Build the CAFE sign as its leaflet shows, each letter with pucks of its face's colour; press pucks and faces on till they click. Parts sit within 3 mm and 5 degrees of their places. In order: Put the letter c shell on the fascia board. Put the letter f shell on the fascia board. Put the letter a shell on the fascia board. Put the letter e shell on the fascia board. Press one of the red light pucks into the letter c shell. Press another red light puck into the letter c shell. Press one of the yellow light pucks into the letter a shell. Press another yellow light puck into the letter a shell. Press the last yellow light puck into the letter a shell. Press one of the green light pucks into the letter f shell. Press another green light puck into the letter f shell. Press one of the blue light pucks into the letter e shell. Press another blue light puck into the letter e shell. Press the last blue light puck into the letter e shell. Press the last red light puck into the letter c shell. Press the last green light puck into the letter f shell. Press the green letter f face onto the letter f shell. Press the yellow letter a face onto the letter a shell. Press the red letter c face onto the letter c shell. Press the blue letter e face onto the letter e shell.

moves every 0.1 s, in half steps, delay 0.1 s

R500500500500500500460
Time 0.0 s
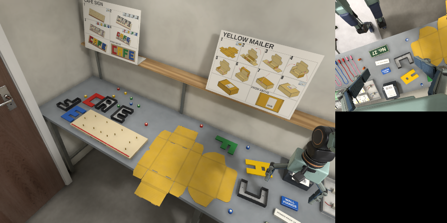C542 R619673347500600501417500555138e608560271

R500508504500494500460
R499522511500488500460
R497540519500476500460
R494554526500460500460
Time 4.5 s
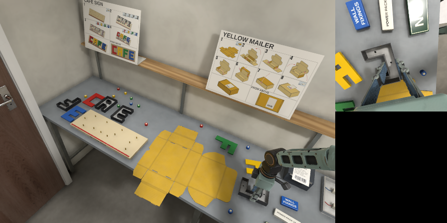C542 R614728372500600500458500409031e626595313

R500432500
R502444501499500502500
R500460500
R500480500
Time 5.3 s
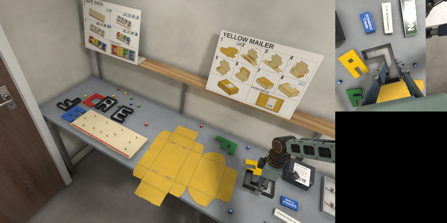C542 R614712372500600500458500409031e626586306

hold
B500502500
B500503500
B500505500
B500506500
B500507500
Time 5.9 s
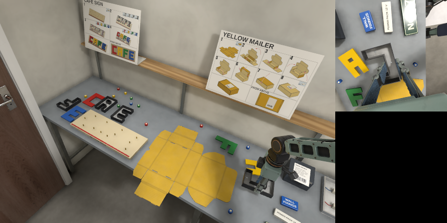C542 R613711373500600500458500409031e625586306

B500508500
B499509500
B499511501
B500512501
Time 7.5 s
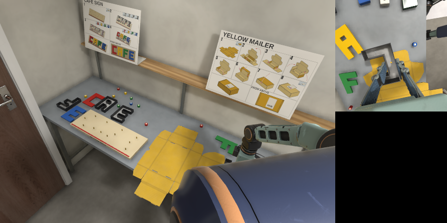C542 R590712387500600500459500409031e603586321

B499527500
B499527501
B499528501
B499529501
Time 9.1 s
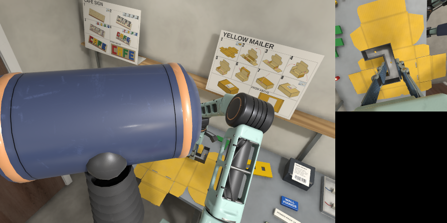C542 R542712416500600500459500409031e555586350

B499539501
B499538501
B499540501
B499540501
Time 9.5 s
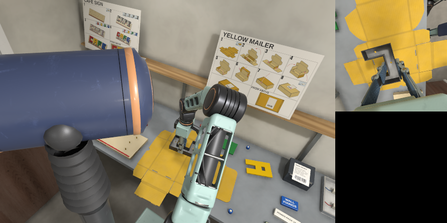C542 R528711425500600500460500409031e541586359

B498540501
B498541501
B499541501
B499541501
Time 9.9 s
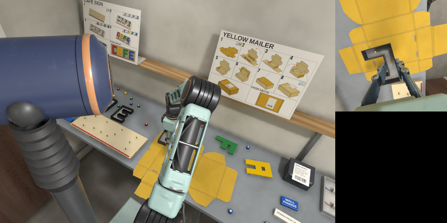C542 R512711434500600500460500408031e526586368

B499541501
B499542500
B499541500
B499541501
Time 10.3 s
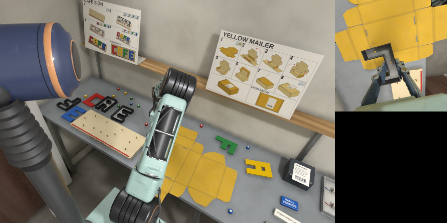C542 R496711443500600500460500408031e510586377

B499541501
B499542501
B499541501
B499541501
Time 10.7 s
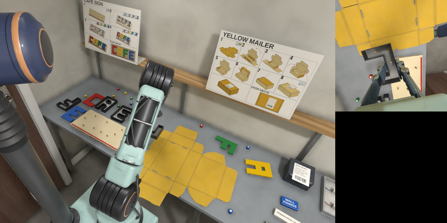C542 R481712453500600500460500408031e495586387

B499541501
B499542501
B498541501
B498541501
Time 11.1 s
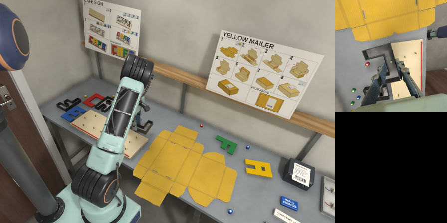C542 R463712463500600500461500408031e475586398

B499541501
B499541501
B499540501
B499539501
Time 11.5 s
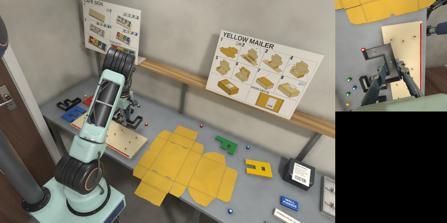C542 R449712471500600500461500408031e463586405

B499539500
B499539500
B499539501
B499538501
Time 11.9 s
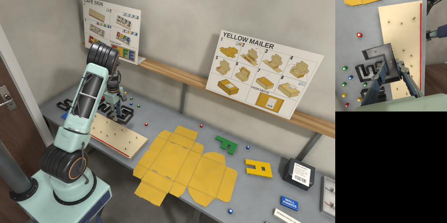C542 R434711480500600500461500408031e449586414

B499536501
B499535501
B499536501
B499535501
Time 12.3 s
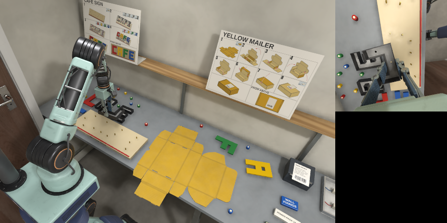C542 R420711488500600500461500408031e434586422

B499534501
B499534500
B499533500
B499532501
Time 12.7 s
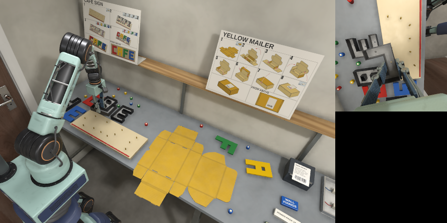C542 R406711496500600500461500408031e421586430

B499531501
B499531501
B499530500
B500529500
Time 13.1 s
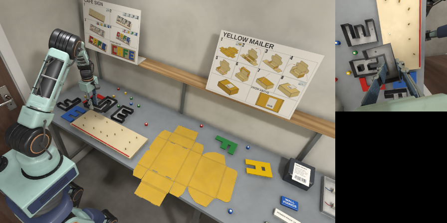C542 R394711503500600500462500408031e409586437

B500528501
B499526501
B499525501
B499525500
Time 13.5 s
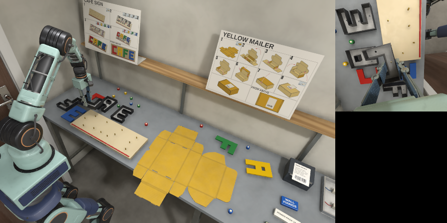C542 R383712509500600500462500408031e398586443

B499524500
B499523500
B500522501
B500521501
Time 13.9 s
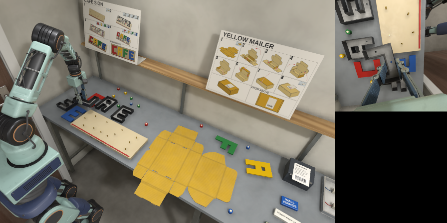C542 R374711514500600500462500408031e389586448

B500519501
B499518500
B499517500
B499516500
